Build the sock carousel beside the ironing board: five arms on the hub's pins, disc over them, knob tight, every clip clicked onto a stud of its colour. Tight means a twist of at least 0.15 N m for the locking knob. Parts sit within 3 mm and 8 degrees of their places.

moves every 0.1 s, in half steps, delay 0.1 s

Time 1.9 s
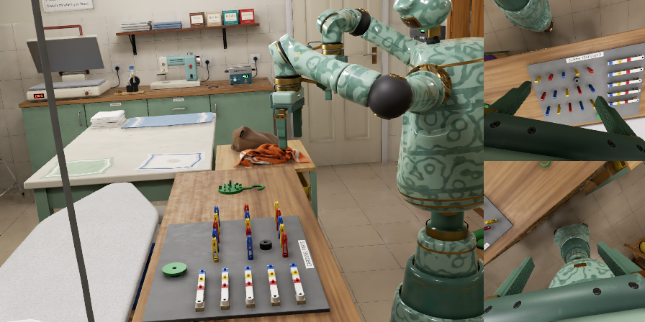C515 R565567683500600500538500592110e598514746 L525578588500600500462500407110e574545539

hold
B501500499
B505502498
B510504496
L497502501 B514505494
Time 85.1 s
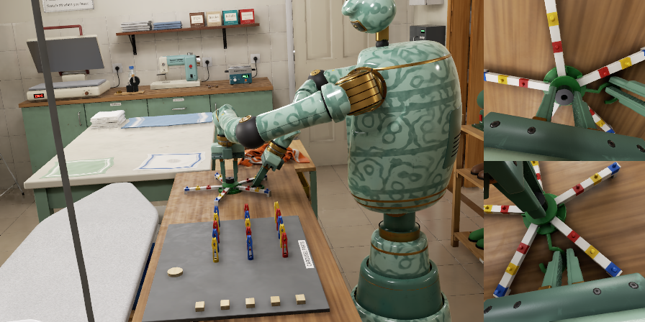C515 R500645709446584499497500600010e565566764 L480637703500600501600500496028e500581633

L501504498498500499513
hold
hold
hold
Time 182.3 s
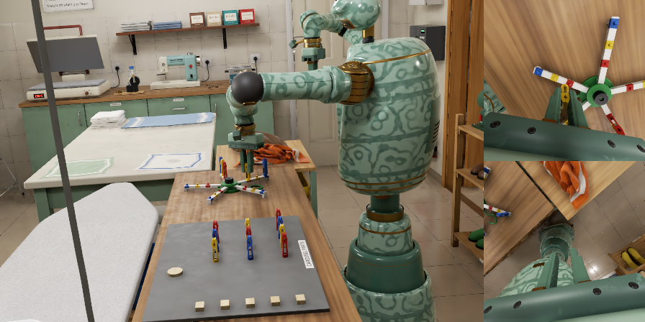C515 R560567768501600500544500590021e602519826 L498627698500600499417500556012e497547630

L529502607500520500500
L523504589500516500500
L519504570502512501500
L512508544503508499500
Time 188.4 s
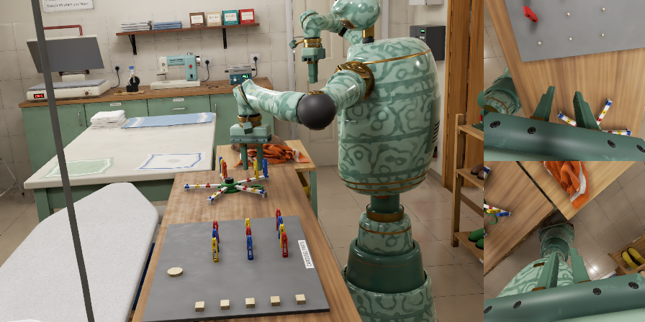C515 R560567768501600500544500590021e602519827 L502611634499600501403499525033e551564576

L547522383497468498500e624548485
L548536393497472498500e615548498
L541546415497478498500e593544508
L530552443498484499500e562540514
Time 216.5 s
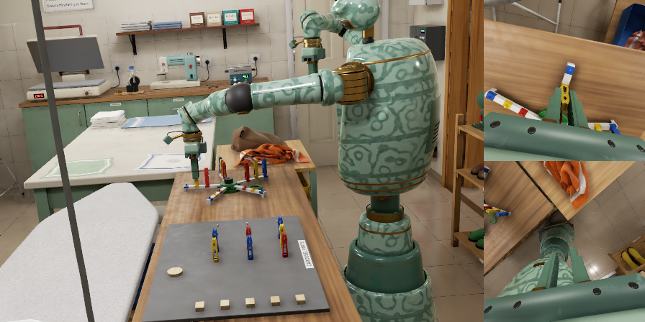C515 R561567768501600500544500590021e602519826 L450634708500600500506500600012e494560654

L501520498
L501524498
L501524498
L501522498
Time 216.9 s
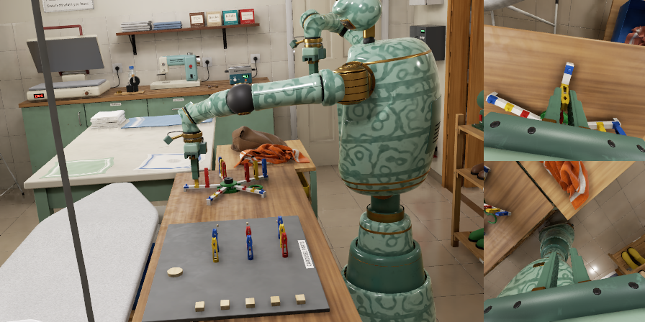C515 R561567768500600500544500590021e602519826 L450635708500600500507500600012e494560654

L501514498
L501506498
L501498498
L501492498
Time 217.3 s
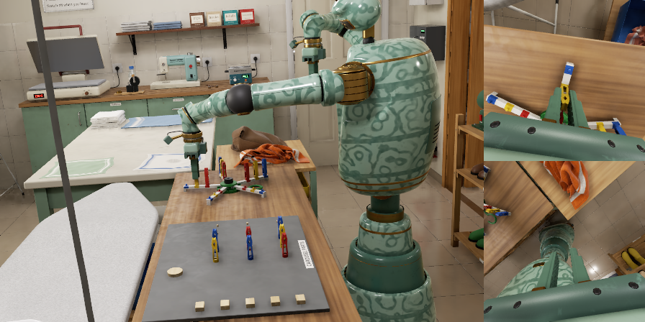C515 R561567768501600500544500590021e602519826 L450635708500600500507500600012e494560653

hold
hold
hold
L500496500
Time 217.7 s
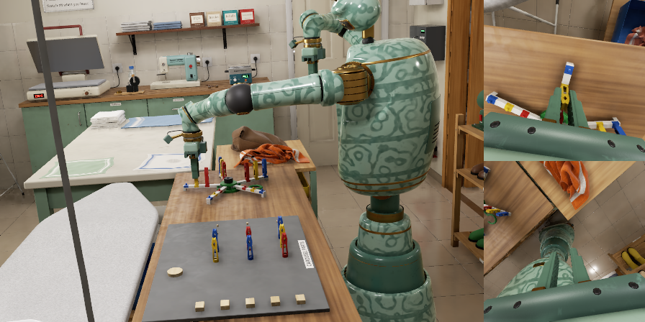C515 R560567768501600500544500590021e602519826 L450634708499600500507500600012e494559653

hold
L503500499
L503504499
hold
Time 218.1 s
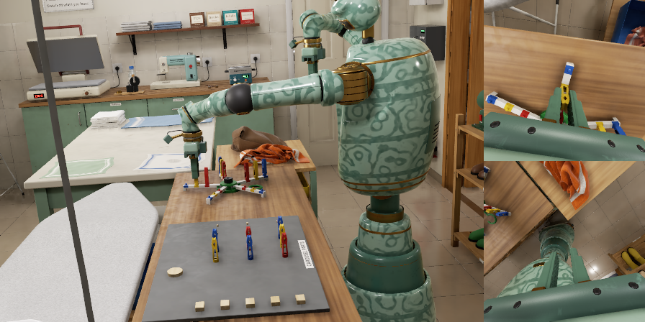C515 R561567768501600500544500590021e602519826 L450635708500600500507500600012e494560653

hold
L502500501
hold
hold
hold
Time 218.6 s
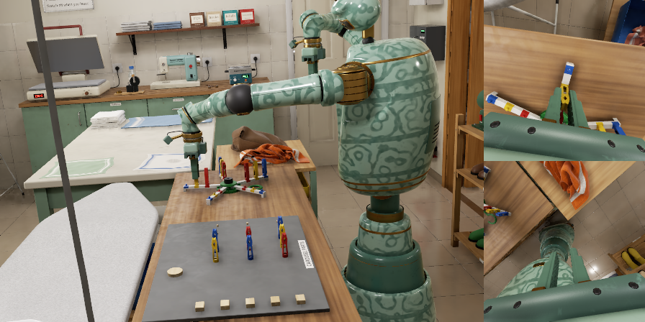C515 R560567768501600500544500590021e602519826 L450635708500600500507500600012e494560654

L501500498500500500521
hold
hold
hold
L502494501
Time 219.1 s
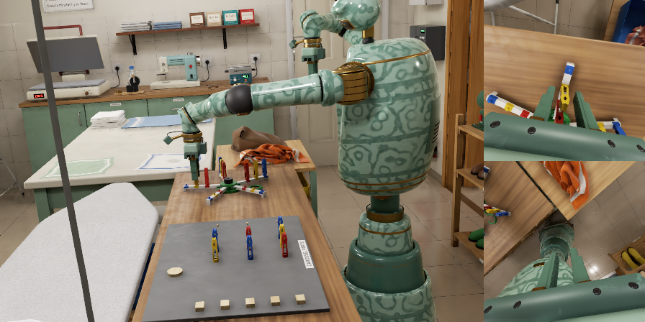C515 R561567768501600500544500590021e602519826 L450635708500600500507500600033e494560653

L502482501
L500464500e499474497
L501442498
L510428485500494500500
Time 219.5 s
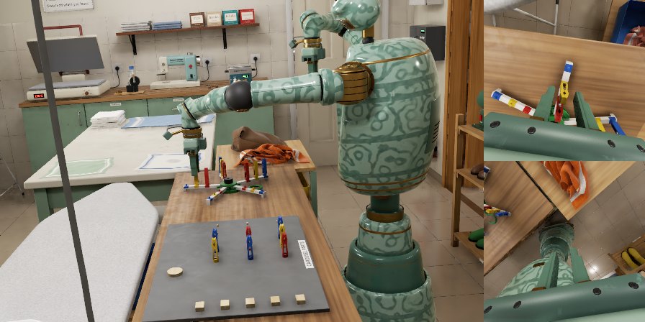C515 R560567768501600500544500590021e602519826 L450627708500600500507500600033e494555652

L521422464500486500500
L533434434500474500500
L548460407501462498500e518460390
L558480392501456498500e528470383
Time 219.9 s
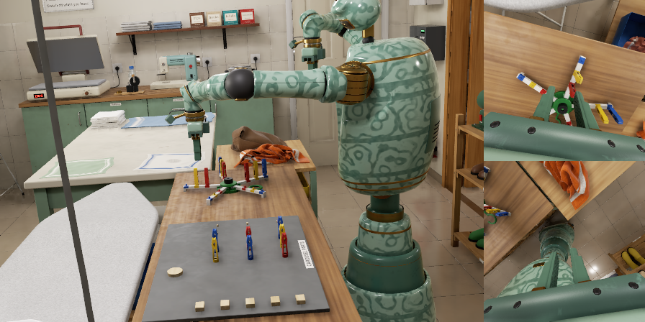C515 R561567768501600500544500590021e602519827 L457614695499600500489500599033e496545634

L561492387499454497500e539482380
L563496388499456497500e547494387
L564500387498454499500
L562500385498454499500
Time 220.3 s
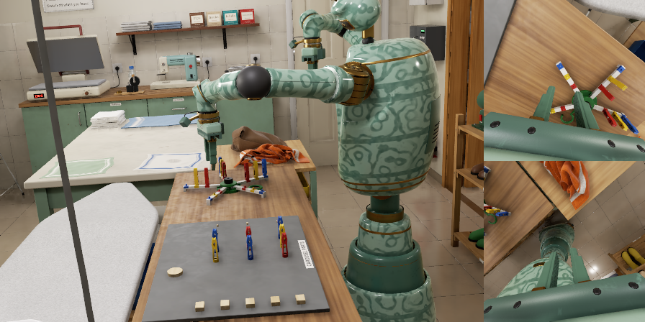C515 R560567768501600500544500590021e602519826 L471612671498600501456499590033e507543609

L561502387499456497500
L562502385499454497500
L562502385499454497500
L563502388498454496500
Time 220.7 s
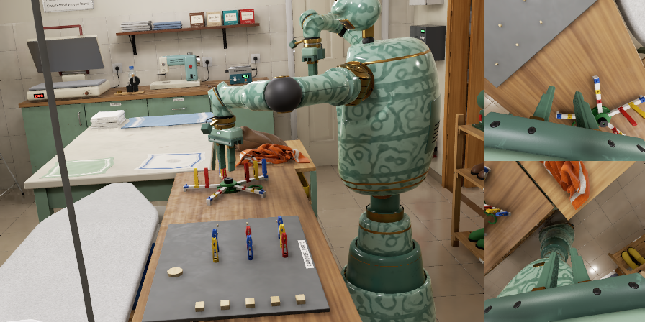C515 R560567768501600500544500590021e602519827 L484612646499600501428498570033e527552587

L563502388497454498500
L564504387498454499500e622566448
L564504387499454497500e625562462
L562504385499454497500e620550477
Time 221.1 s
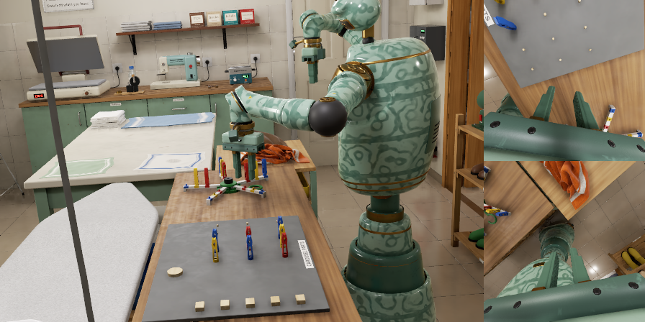C515 R561567768501600500544500590021e602519827 L497613622499600501409499541033e554565576

L562508385497456498500e617540488
L562516390497456498500e612530496
L556526398498458499500e596528507
L547534416498466499500e578530512
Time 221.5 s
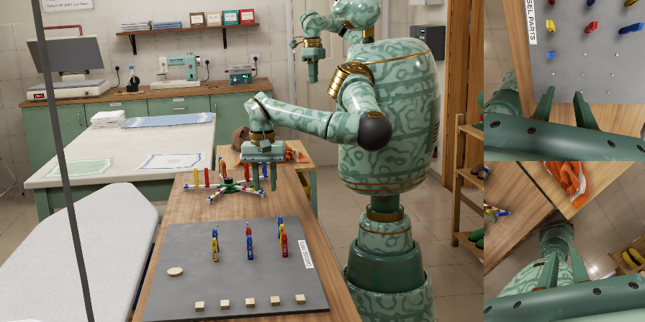C515 R561567768501600500544500590021e602519826 L510616599499600501401499510033e578573575

L534542441498476499500e552532515
L521544464499486497500e527528513
L510534485498494499500e513520509
L503518495e504510505
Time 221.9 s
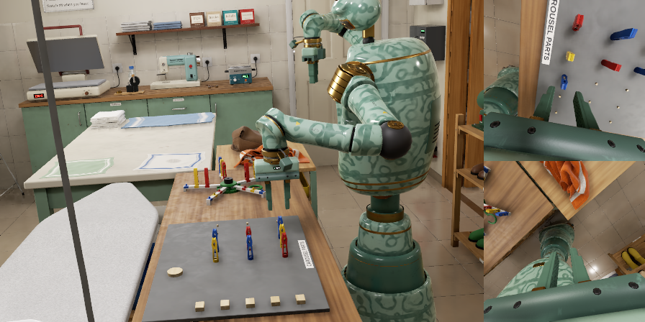C515 R561567768501600500544500590021e602519826 L514624591500600500400500498033e586580578

Le501506503
hold
hold
L500500500
L500506500
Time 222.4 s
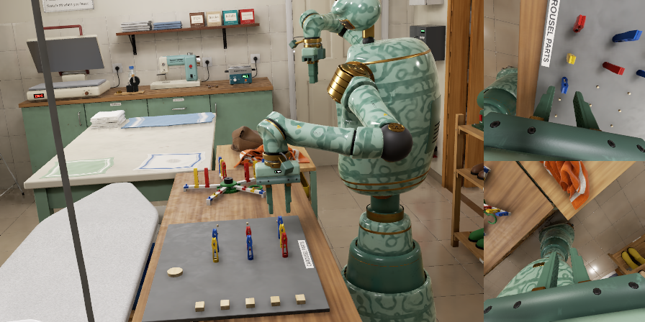C515 R561567768501600500544500590021e602519826 L514625590499600500400499498033e586580579

L500516500501498498500
L500530500
L500544500500498500500
L502544501
